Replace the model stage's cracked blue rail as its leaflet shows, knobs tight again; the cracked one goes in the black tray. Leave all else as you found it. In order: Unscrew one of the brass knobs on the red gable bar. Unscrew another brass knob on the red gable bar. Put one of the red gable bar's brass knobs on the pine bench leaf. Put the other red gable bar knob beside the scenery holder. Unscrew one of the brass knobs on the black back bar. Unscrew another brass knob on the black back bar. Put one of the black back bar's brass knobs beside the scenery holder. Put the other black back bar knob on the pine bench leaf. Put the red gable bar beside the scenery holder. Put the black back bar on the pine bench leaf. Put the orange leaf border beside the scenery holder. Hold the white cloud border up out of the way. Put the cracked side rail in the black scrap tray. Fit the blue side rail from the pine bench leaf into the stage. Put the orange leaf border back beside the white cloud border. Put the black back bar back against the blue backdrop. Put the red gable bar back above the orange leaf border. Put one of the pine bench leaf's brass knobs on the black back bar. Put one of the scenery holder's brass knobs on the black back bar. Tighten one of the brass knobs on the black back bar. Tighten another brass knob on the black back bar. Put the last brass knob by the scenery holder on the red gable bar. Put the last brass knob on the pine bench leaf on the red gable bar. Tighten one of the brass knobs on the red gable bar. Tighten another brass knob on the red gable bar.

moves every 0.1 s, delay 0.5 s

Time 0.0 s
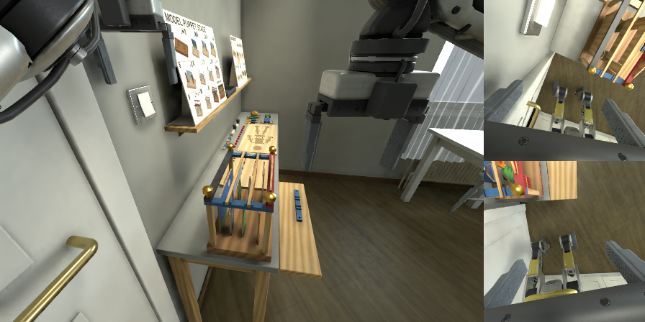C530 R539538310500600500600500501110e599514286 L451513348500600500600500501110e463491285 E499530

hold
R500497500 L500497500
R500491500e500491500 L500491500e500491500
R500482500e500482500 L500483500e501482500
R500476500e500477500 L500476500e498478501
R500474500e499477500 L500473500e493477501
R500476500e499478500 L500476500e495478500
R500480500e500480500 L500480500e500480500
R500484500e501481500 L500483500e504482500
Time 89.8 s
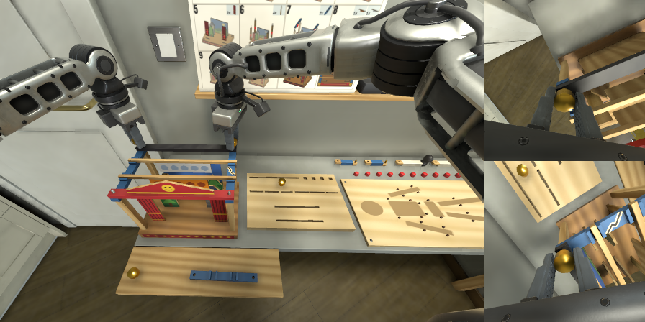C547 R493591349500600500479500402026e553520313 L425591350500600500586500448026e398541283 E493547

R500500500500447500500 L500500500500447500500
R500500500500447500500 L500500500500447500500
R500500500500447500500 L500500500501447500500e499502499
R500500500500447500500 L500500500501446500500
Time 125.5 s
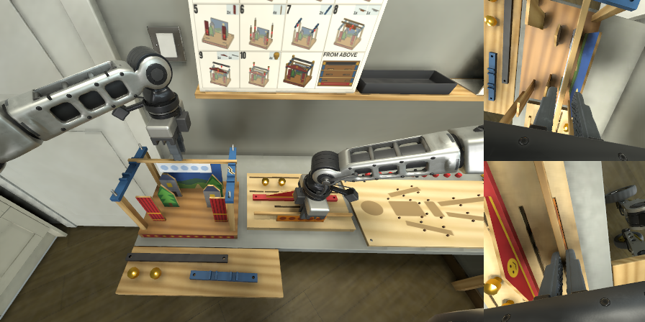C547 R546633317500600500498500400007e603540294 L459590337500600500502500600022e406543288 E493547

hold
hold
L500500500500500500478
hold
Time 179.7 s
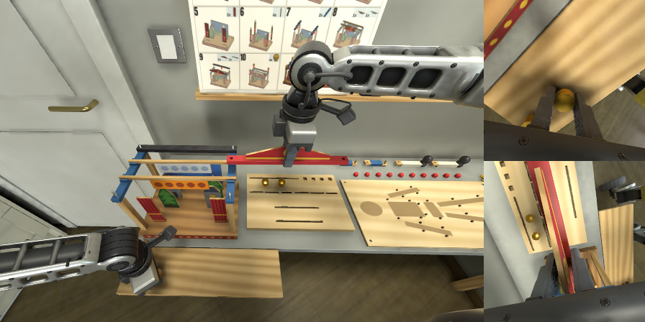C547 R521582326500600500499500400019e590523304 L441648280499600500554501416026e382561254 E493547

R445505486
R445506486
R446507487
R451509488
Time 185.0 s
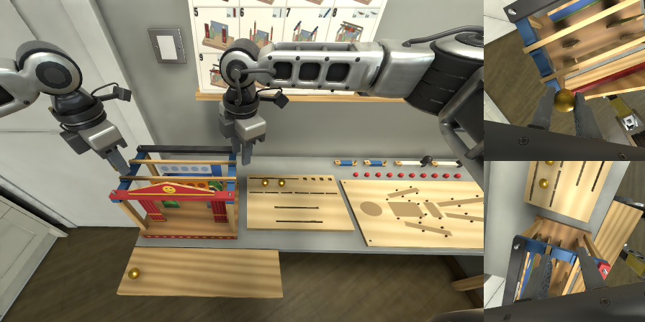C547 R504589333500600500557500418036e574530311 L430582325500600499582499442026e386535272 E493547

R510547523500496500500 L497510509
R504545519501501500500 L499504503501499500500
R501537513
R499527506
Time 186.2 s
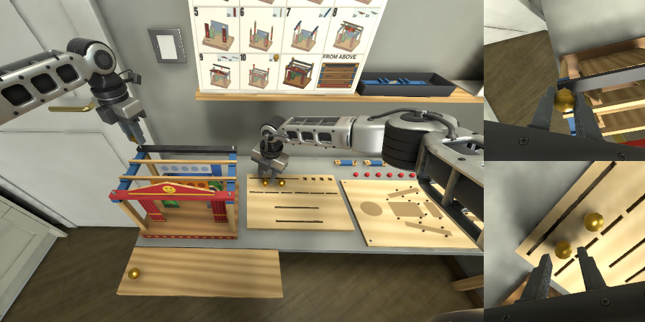C547 R522634352500600500583500444036e571551308 L426588351500600500589500454026e398536284 E493547

R499500500
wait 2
R500509501
R500518501
R500521500
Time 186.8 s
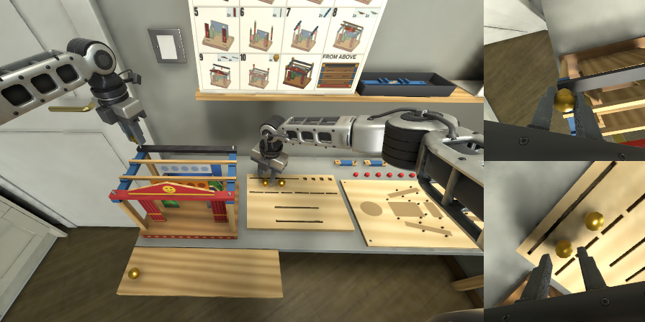C547 R521634353500600500583500444036e571551308 L426588351500600500589500454026e398536284 E493547

R500518500
R499511500500500500500
R500504500
hold
R500500500500500500483
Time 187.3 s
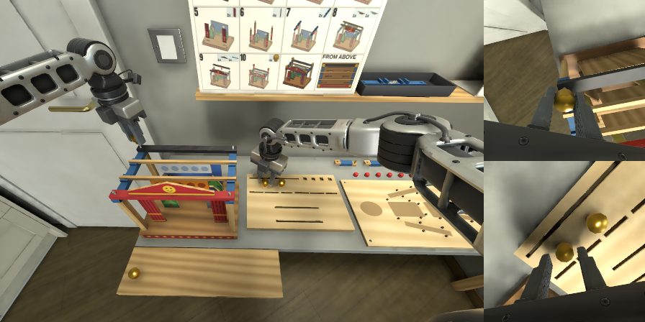C547 R521639353500600500583500444036e569555308 L426588351500600500589500454026e398536284 E493547

hold
R500500500
hold
R500498500
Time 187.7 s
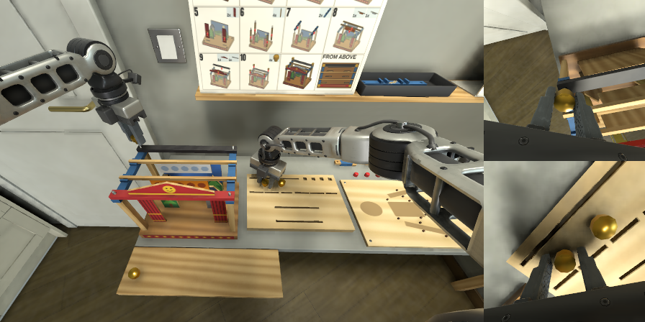C547 R521643353500600500583500444036e567556307 L426588351500600500589500454026e398536284 E493547

R500490500
R500483500
R501487500
hold
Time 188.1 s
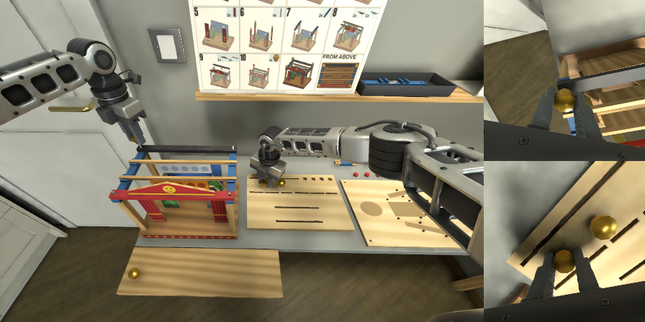C547 R521643353500600500583500444026e567556307 L426588351500600500589500454026e398536284 E493547

hold
hold
hold
hold
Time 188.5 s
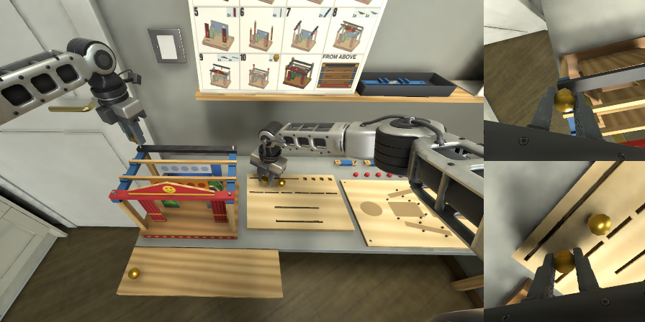C547 R521638353500600500583500444026e569554308 L426588351500600500589500454026e398536284 E493547

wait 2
R498487499500495500500
R496473499500487500500
R493459499500477500500
R490451497500468500500
R487446497500464500500
R486446497499464500500
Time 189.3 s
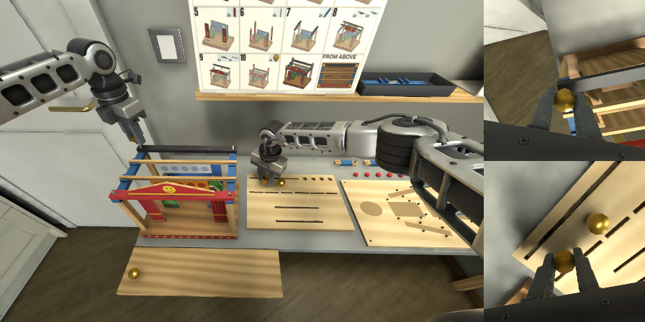C547 R521636352500600500584500446026e570553308 L426588350500600500589500454026e398536284 E493547

R483447497499465500500
R481448497500466500500e490471505
R477451498500466500500
R472456498500466499500
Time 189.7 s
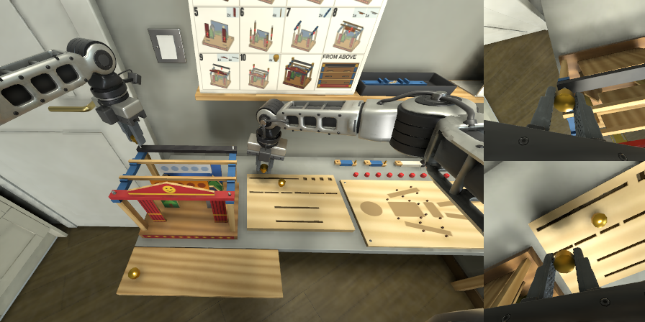C547 R518619352500600501598500481026e573545310 L426588351500600500589500454026e398536284 E493547

R466472497500470499500
R464489497500475500500
R474503498500483500500
R485510499500491501500
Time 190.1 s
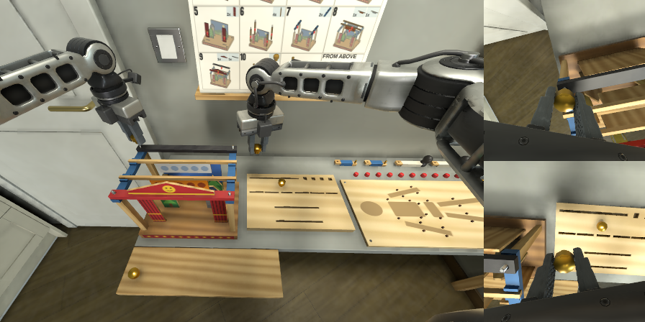C547 R508592351499600500592500540026e569530312 L426588351500600500589500454026e398536284 E493547

R494508500500496501500
hold
R500501500
hold
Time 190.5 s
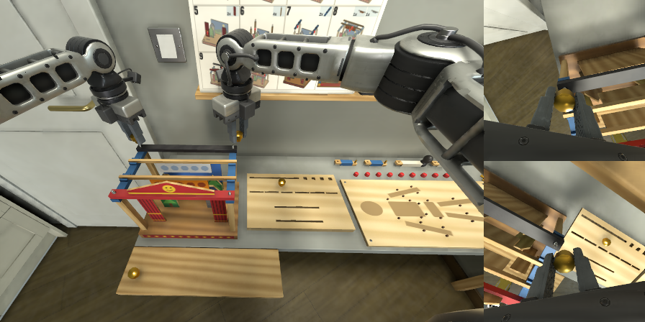C547 R495586349501600500571500571026e557527313 L426588351500600500589500454026e398536284 E493547

hold
R500501500 L500502499
R500503499 L500504498
R500505499 L500505499
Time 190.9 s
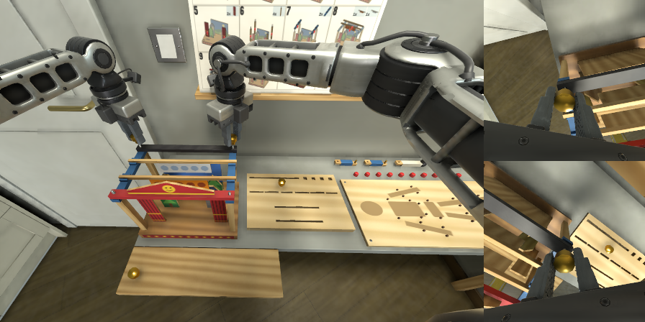C547 R493588349500600500568500573026e556528313 L426588351500600500589500454026e398536284 E493547

R500505500 L500505500
R500505500 L500505500
R500505500 L500505500
hold
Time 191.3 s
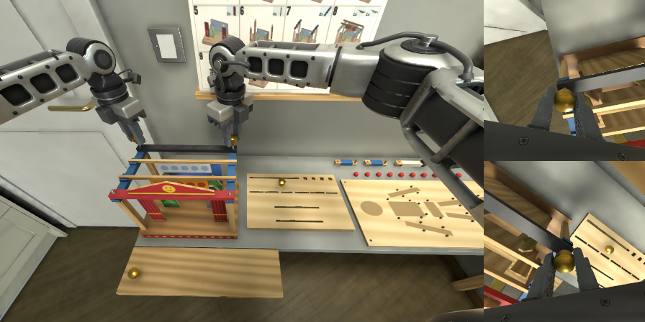C547 R493589349500600500568500573026e555529313 L426589350500600500589500454026e398536284 E493547

R500501500500500500504
L500501500
hold
hold
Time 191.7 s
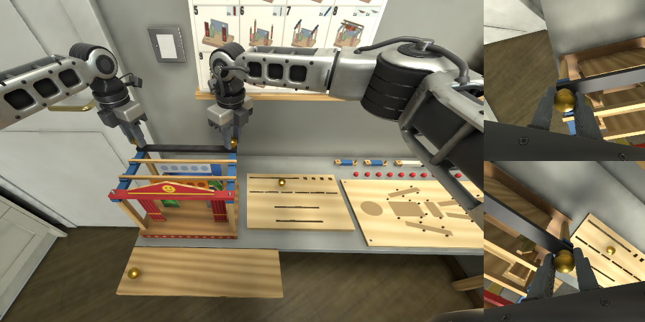C547 R493591349500600500568500573026e555530313 L425591350500600500589500454026e398537284 E493547

hold
R500501500500523500500 L500501500500523500500
R500501500500547500500 L500501500500546500500e500496501
R500501500500555500500 L500501500500554500500
R500501500500555500500 L500501500500555500500
R500501500500554500500 L500501500499555500500
R500501500500555500500 L500501500499555500500
R500501500500555500500 L500501500499555500500e500496500
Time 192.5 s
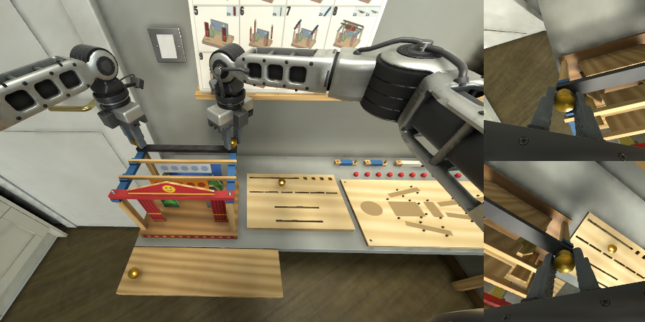C547 R493591349500600500583500555026e555530313 L425591350500600500576500435026e398537284 E493547

R500501500500555500500 L500501500500555500500
R500501500500555500500 L500501500499555500500
R500501500500555500500 L500501500499555500500
R500501500500555500500 L500501500500555500500
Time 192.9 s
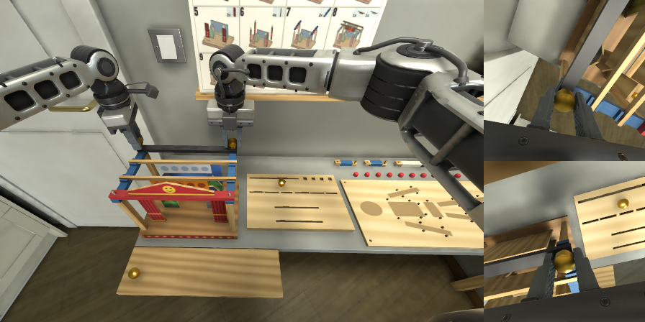C547 R493591349500600500599500486026e555530313 L426591350500600500513500401026e398537284 E493547

R500501500500547500515 L500501500500547500514e499497499
R500501500500511500506 L500501500500509500506
R500501500500473500500 L500500501500469500500
R500500500500455500500 L500499500500450500500
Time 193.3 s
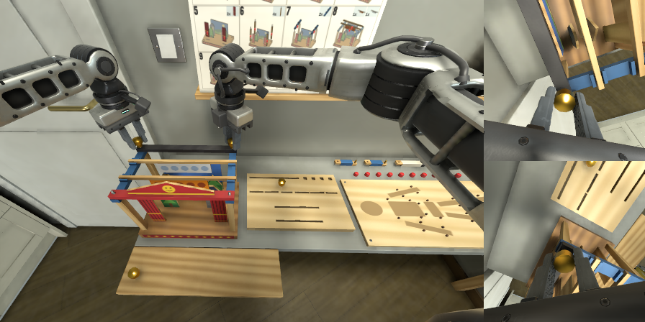C547 R493591349500600500547500412026e555529313 L426591350500600500428500431026e398536284 E493547

R500499500500452500500 L500499500500447500500
R500499501500452500500 L500500500500447500500e500498500
R500500501500452500500 L500500500500447500500
R500500500500452500500 L500500500500447500500
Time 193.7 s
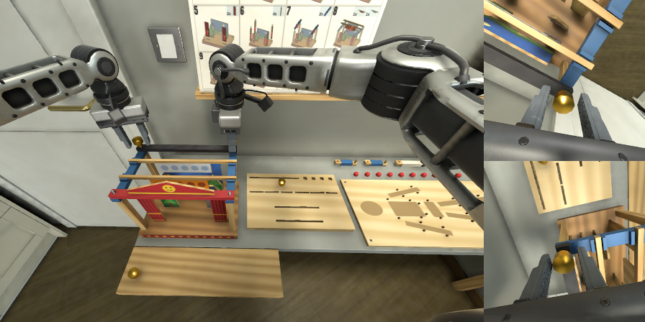C547 R493591349500600500511500401032e555529313 L426591350500600500408500461032e398535284 E493547

R500500500500452500500 L500501500500447500500
R501500500500453500500 L500500500500447500500
R501501500500453499500 L500499500500447500500e500499500
R500501500500452499500 L500500500500447500500
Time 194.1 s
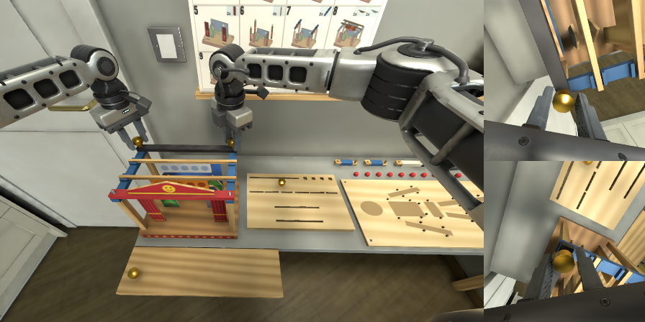C547 R493591349500600500574500433032e556530313 L426591350500600500464500407032e398536284 E493547

R499500500500452500500 L499500500500446500500
R500500500499452500500 L500500500500446500500
R500500500500459500487 L500500500500454500487
R499500500500495500500 L500500500500492500500e500499500
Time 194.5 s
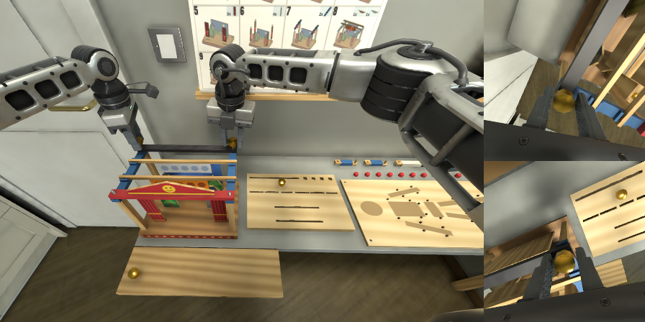C547 R493591349500600500600500498032e556530313 L426591350500600500542500409032e398537284 E493547

R500500500500533500500 L500501500500532500500
R500500500500550500500 L500501500500550500500
R500500500500553500500e500496500 L500500500500553500500e500498501
R500500500500553500500 L500500500500554500504
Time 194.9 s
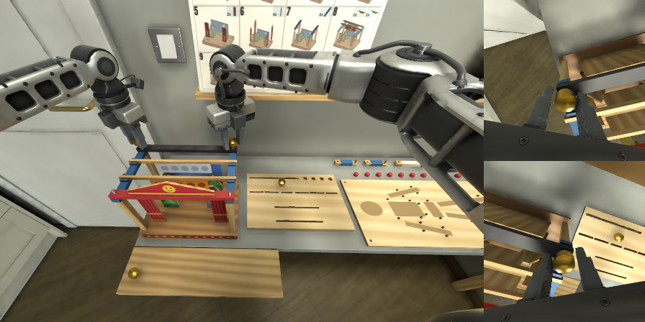C547 R493591349500600500576500565032e556531313 L426591350500600500595500467032e398538284 E493547

R500500500500553500504 L500501500500553500500
R500500500500553500500 L500500500499553500500e501497501
R500500500500553500500 L500500500499553500500
R500500500500553500500 L500500499500553500500
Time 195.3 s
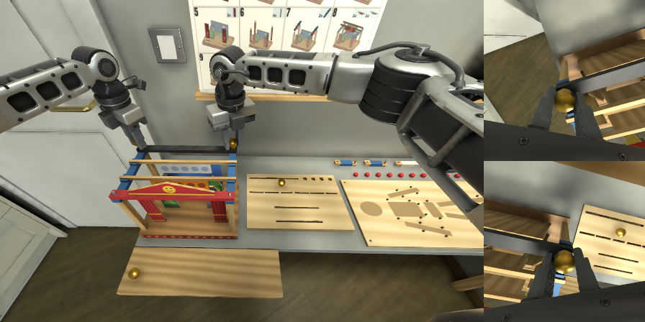C547 R493592349500600500597500524026e555530313 L426592350500600500571500430026e398537284 E493547

R500500500500553500500 L500500499500553500500
R500500500500554500500 L500500500499553500500e501496501
R500500500500554500500 L500500500499553500500
R500500500500553500500 L500500500500554500500
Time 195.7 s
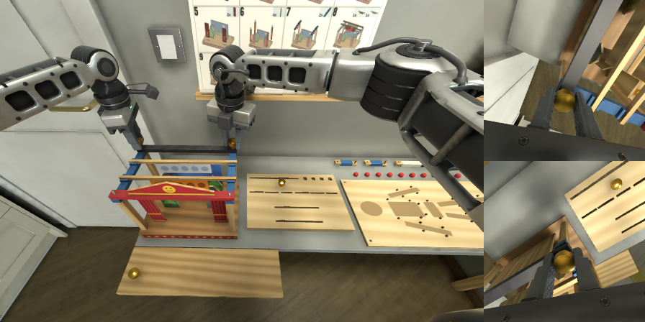C547 R493592349500600500584500446026e555530313 L426592350500600500498500400026e398536284 E493547

R500500500501549500500 L500500499500550500500
R500500500501531500500 L500500500500531500500
hold
hold
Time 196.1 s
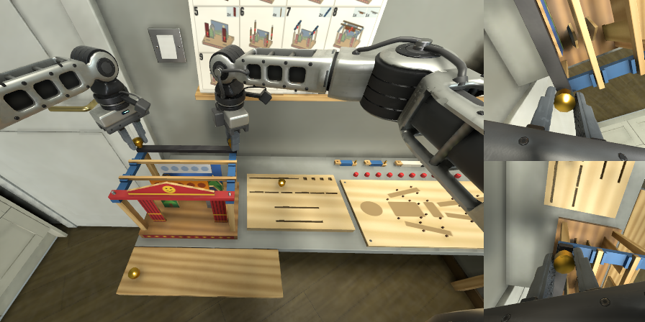C547 R493591349500600500519500402026e555529313 L426591350500600500427500432026e398536284 E493547

R500500500500500500500
R500500500500496500514 L500500500500496501515
R500500500500478500506 L500500500500478501506
R500500500500458500500 L500500500500458500500e500498500
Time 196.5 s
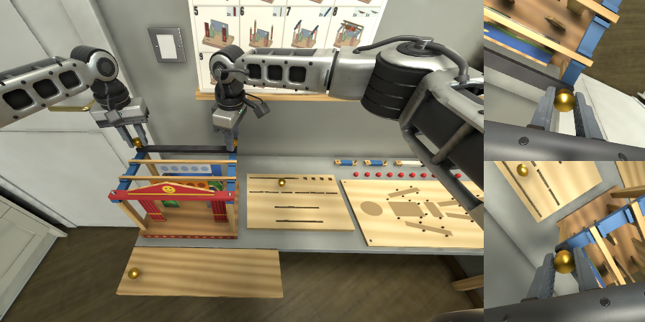C547 R493591349500600500463500407026e555529313 L426591350500600500401500483026e398536284 E493547

R500500500500448500500 L500501500500449499500
R500500500500447500500 L500500500500447500500
R500500500500447500500 L500500499500447500500
R500500500500447500500 L500500500500447500500e500500500
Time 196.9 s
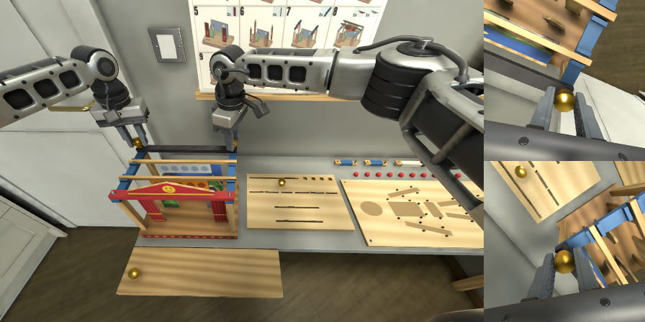C547 R493591349500600500469500405039e555529313 L426591350499600500403499477041e398536284 E493547

R500500500500447500500 L499500500500447500500
R500500500500447500500 L500500500500447500500
R500500500500447500500 L500500500500447500500
R500500500500447500500 L500500500500447500500e500500500
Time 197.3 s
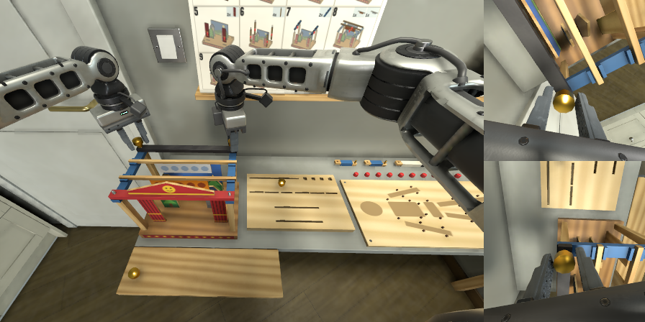C547 R493592349500600500544500410032e555530313 L426592350500600500446500416032e398537284 E493547

R500500500500447500500 L500500500500447500500
R500500500500447500500 L500500500500446500500
R500500500500447500500 L500501500500446500500e500499500
R500500500500454500487 L500500500500454500487
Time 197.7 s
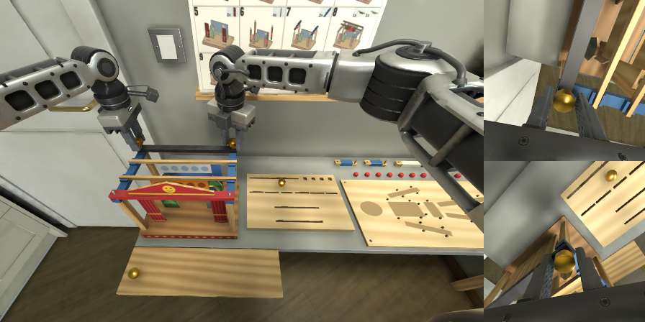C547 R493592349500600500595500469032e555530313 L425592350500600500523500403032e398537284 E493547

R500500500500491500500 L500499500500492500500
R500500500500532500500 L500500500500532500500
R500500500500550500500 L500500500500550500500
R500500500500553500500e499496501 L500500499500553500500
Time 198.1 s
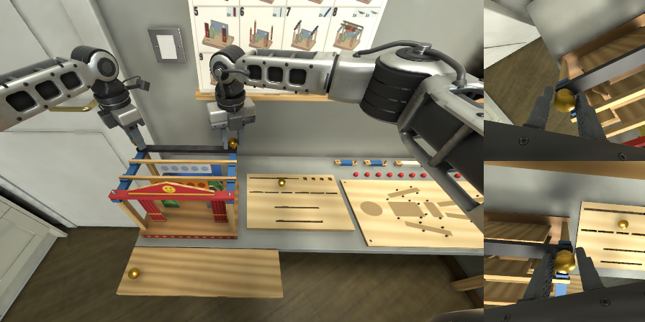C547 R493591349500600500588500547032e556531313 L425592350500600500587500450032e398537284 E493547

R500500500500553500504 L500500499499553500504
R500500500500553500500 L500500500499553500500
R500500500500553500500 L501500500499553500500
R500500500500553500500 L500500500500554500500e499495500
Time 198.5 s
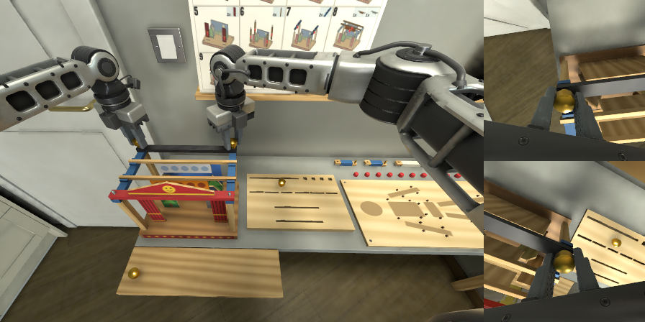C547 R493591349500600500590500543026e556531313 L426592350500600500584500445026e398537284 E493547

R500500500500553500500 L500500499500554500500
R500500500500554500500 L500500499499553500500
R500500500500554500500 L500500500499553500500
R500500500500553500500e501496499 L500500500499553500500
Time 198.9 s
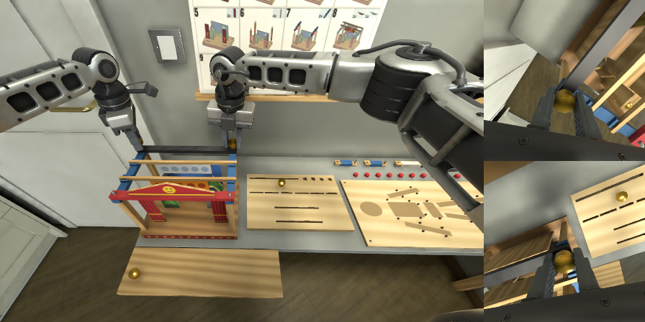C547 R493592349500600500593500464026e555530313 L425592350500600500519500402026e398538284 E493547

R500500500500553500500 L500500500500553500500
R500500499500546500515 L500500500500546500515
R500500500500508500506 L500500500500508500506e500498500
R500500500500468500500 L500500500500468500500
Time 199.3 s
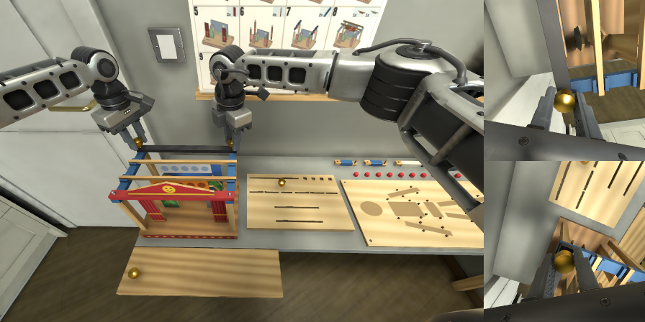C547 R493592349500600500538500408026e555530313 L426592350500600500442500419026e398536284 E493547

R500501500500450500500 L500500500500450500500
R500501500500447500500 L500500500500447500500
R500500500500447500500 L500500500500447500500e500497501
R500499500500447500500 L500500500500447500500
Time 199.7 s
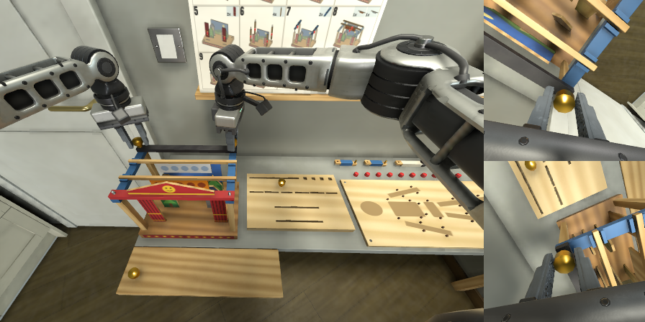C547 R493591349500600500472500404041e555529313 L426592350500600500404500473041e398536284 E493547

R500499500500447500500 L500499500500447500500
R500500500500447500500 L500500500500447500500
R500501500500447500500 L500500500500447500500
R500500500500447500500 L500500500500447500500
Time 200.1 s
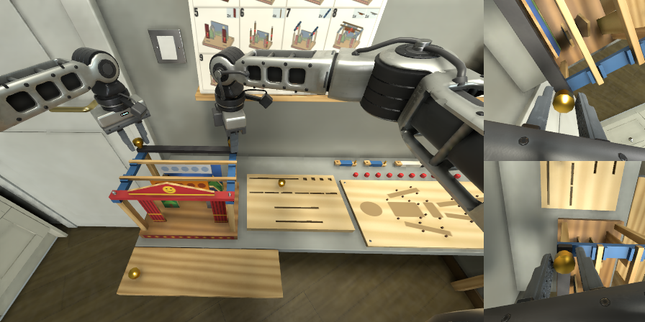C547 R493592349500600500544500410032e555530313 L426592350500600500446500416032e398537284 E493547

R500500500500447500500 L500500500500447500500e500499500
R500500500500447500500 L500500500500447500500
R501500500500447499500 L500500500500447500500
R500500500500454499487 L500501499500454500487
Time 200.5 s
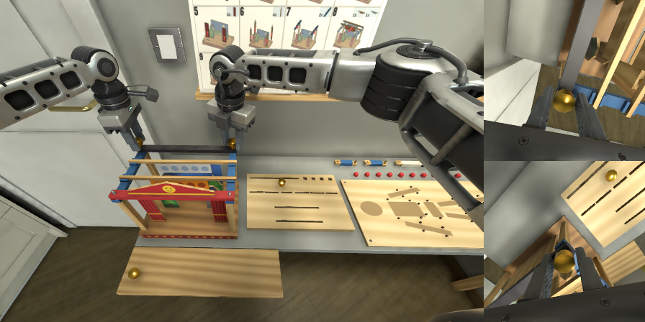C547 R493592349500600500595500469032e556530313 L426592350500600500524500403032e398537284 E493547

R499500500500491500500 L500500500500491500500
R500500500500532500500 L500500500500532500500
R500500500500550500500 L500500500500550500500e500497501
R500500500500553500500 L500500500500553500500
